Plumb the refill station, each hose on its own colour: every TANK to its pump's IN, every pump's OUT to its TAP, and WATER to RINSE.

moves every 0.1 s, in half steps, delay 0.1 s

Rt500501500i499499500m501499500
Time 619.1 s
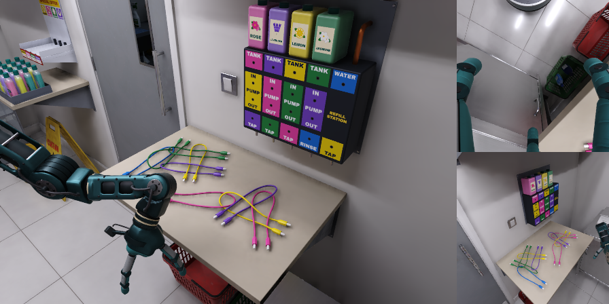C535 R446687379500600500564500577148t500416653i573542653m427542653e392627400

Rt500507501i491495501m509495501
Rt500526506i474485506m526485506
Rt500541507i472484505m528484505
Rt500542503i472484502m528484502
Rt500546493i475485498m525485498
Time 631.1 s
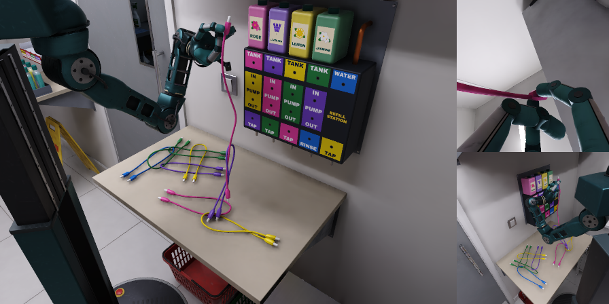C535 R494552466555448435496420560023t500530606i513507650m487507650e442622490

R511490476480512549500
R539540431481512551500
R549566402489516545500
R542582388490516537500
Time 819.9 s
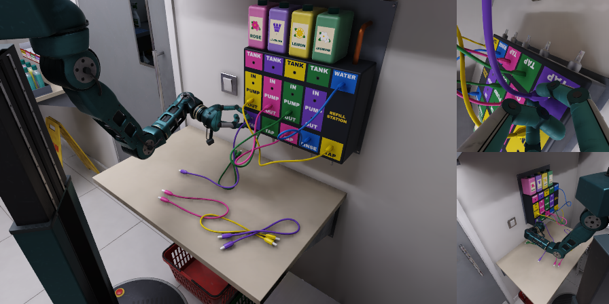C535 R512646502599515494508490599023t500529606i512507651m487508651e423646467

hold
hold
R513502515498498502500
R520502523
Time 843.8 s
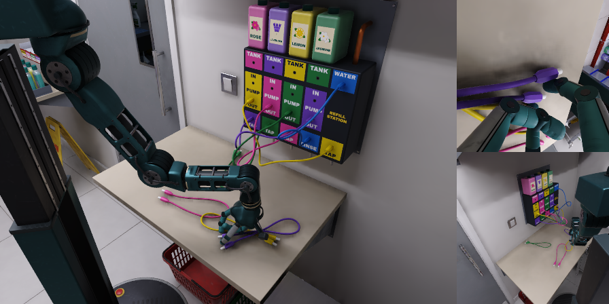C535 R496706421446584494417446491037t500529606i522513652m477513652e447643430

R520498502
hold
hold
hold
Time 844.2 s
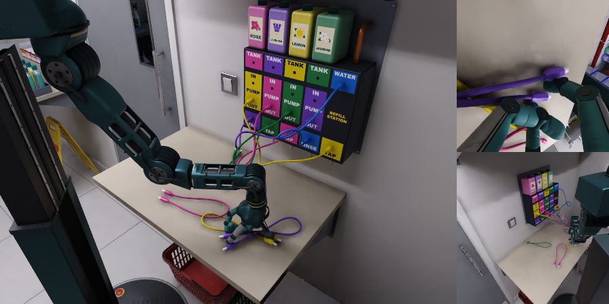C535 R499706421446584494416446491037t500529606i522513652m478513652e450641430

hold
hold
hold
R504500501500502500500
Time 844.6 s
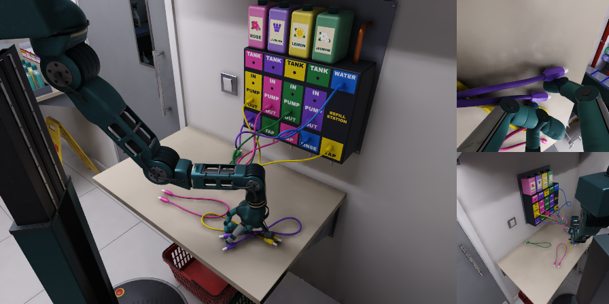C535 R499706421446584494416446491037t500529606i522513652m478513652e449641430

R505500503500504500500
R505500503
hold
hold
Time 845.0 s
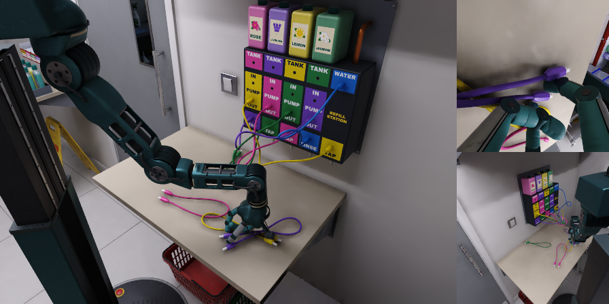C535 R499706422446584495416446493037t500529606i522513652m478513652e450641430

hold
Ri491495500m508495500
Ri480488492m520488492
Ri478487488m522487488
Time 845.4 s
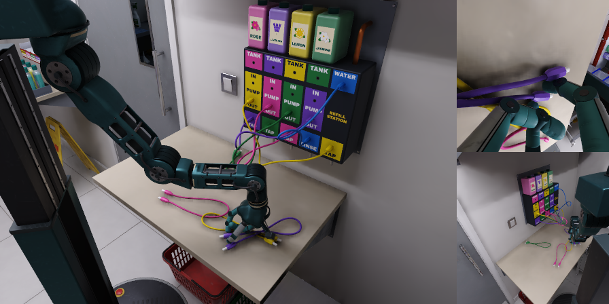C535 R499706422446584495416446493026t500529606i515509652m485509651e450640430

R500502500i477487485m522487485
Ri478487484m522487484
hold
hold
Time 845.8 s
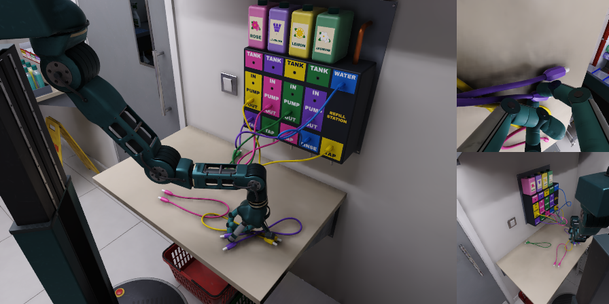C535 R499706422446584495416446493023t500529606i513508650m487507650e450640430

hold
hold
R502484498
R504462499501500496500
R503428495501500488500
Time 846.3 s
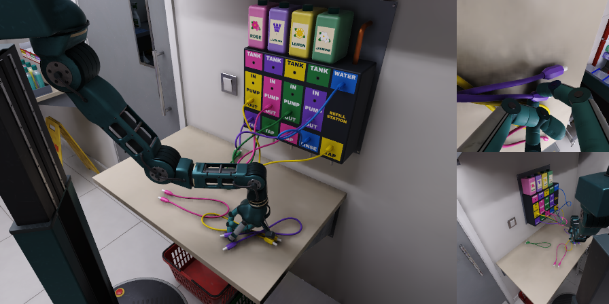C535 R500703422447585495416447493023t500529606i513508650m487507650e450641430

R496400491499500477500
R482384488492500468500
R470380486487498463500
R458376485475498462500
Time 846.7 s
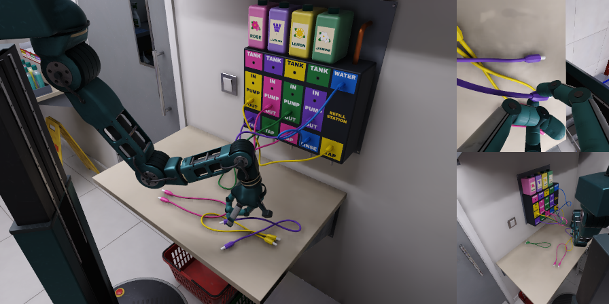C535 R498681419467594491406466494023t500529606i513508650m487507650e440646431

R448372483463502462500
R444370486450508465500
R446370487439512469500
R446374493433516480500
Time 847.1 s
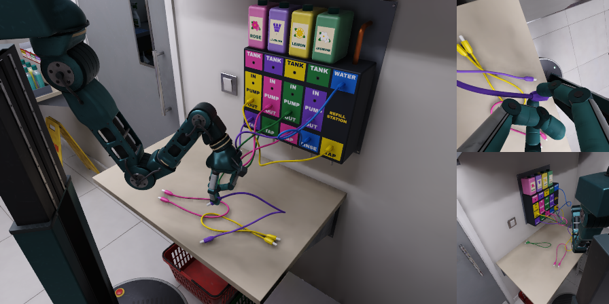C535 R488654415491592461400492504023t500529606i513508650m487507650e433650436

R445380499430516491500
R443380508427512505500
R439378518424506519500
R443382527426500533500
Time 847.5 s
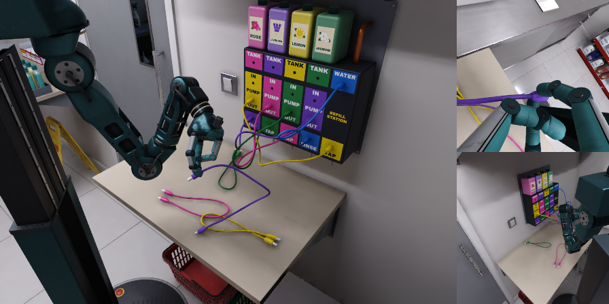C535 R476629415488562423401497514023t500529606i513507650m487507650e434648448

R451388530427496544500
R464396535432492553500
R478404536437488558500
R494412540444486562500
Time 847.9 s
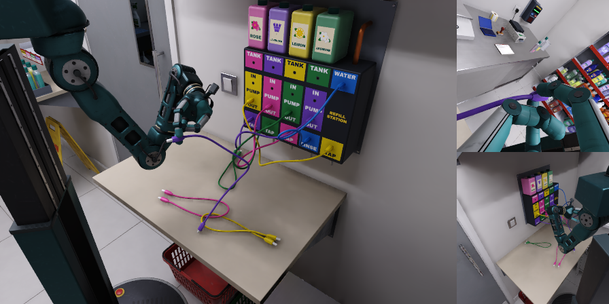C535 R468606421480514403406470515023t500529606i513507650m487507650e432647457

R505420542448486563500
R517428546448488565500
R527436549449488567500
R534446552451488567500
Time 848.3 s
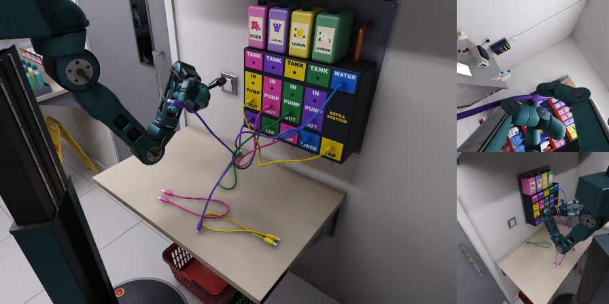C535 R471590431493471404425438524023t500529606i513507650m487507650e431646461

R539454555451488567500
R547464559451488567500
R551472560453490568500
R554484563453490568500
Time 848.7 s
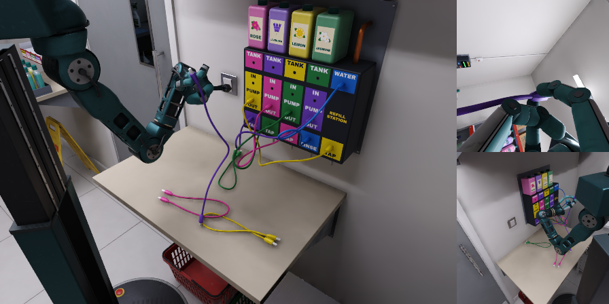C535 R481581443522444420457421544023t500529606i513507650m487507650e429646463

R556494563453492568500
R558506565453492568500
R556514563453494568500
R556524563453494568500
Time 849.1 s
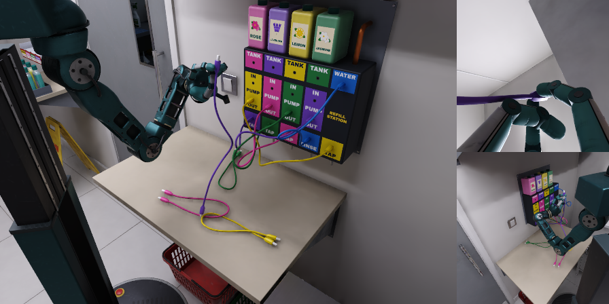C535 R492581455550439439488425565023t500529606i513507650m487507650e428646464

R553534560453496568500
R551544558451496567500
R548550553449496567500
R543554548448496565500
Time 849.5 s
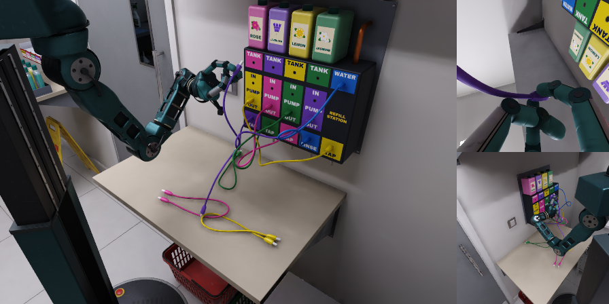C535 R505590470581456463518458589023t500529606i513508650m487507650e427646465

R540556545446496562500
R544538534442490551500
R552510523442480535500
R555486522448474516500
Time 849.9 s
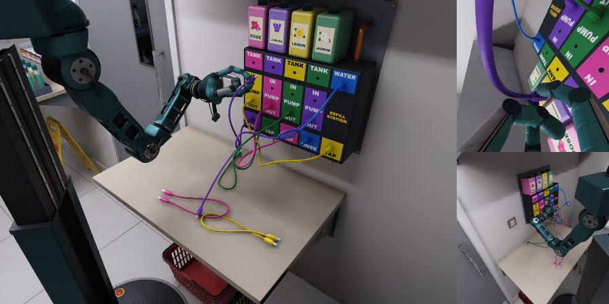C535 R515598478596476483519504598023t500529606i513508650m487507650e426647462

R551472531461474502500
R540476533476480497500
R529486529
R514496519
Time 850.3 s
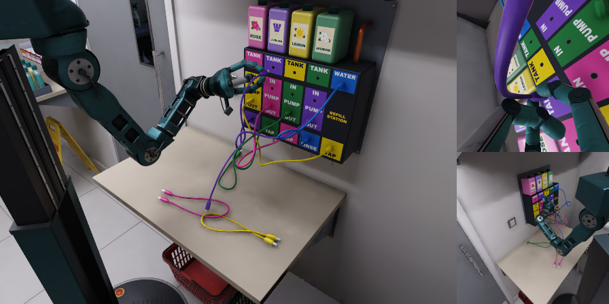C535 R524594484597475500505523597023t500529606i513508650m487507650e429647461

R504498509
hold
hold
hold
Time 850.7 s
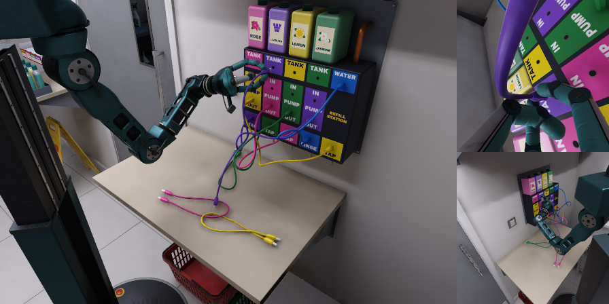C535 R524594486597475500505523597023t500529606i513508650m487507650e430646462

hold
hold
hold
hold
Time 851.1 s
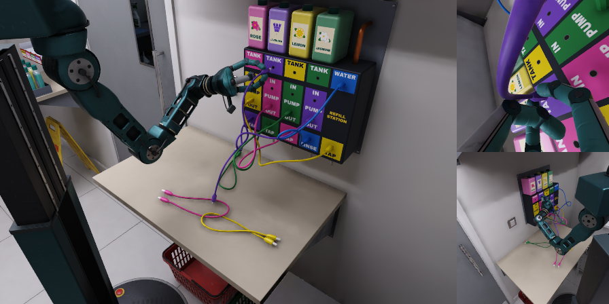C535 R524594486597475501505523597023t500529606i513508650m487507650e430646462

hold
R502500500498498500500
R507498506498496502500
R514498511498494502500
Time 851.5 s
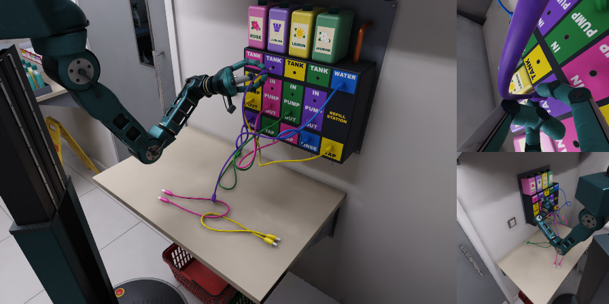C535 R525594486597475502504524597023t500529606i513508650m487507650e430646462

R515498515498494502500
R513500515
R510500512
R508500510
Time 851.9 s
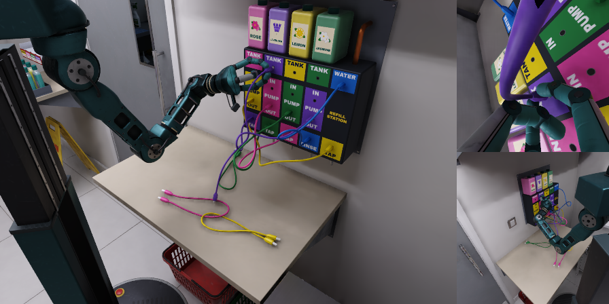C535 R527594489597476505502525597023t500529606i513508650m487507650e431645463

R506502509
R508502510
hold
hold
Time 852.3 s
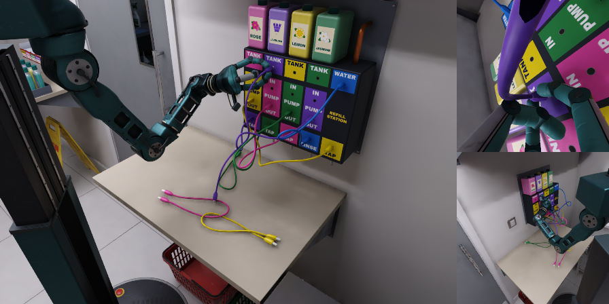C535 R528594489597476504502524597023t500529606i513508650m487507649e432645464

hold
hold
R514504519497498504500
R522506531495498505500
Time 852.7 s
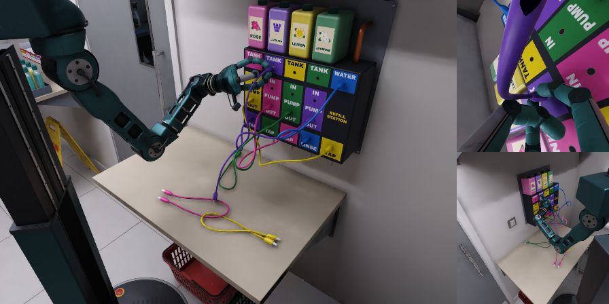C535 R528594490597476505501525597023t500529606i513508650m488507649e432644464

R522506531
R520508531
hold
hold
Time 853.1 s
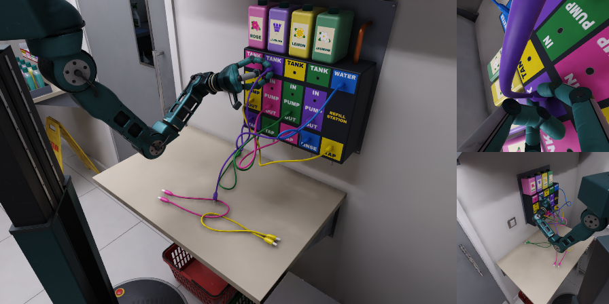C535 R529594491597477504502526597022t500529606i514508649m488507648e433643466

R520508529
hold
R520508529495496503500
R523508536492498507500
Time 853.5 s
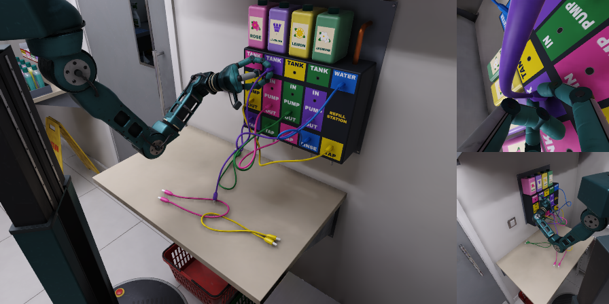C535 R529594491597477504502526596022t500529606i514508649m489507648e433643466

R526506540490498510500
R526508540490498508500
R523510537492496507500
R523510537495496505500
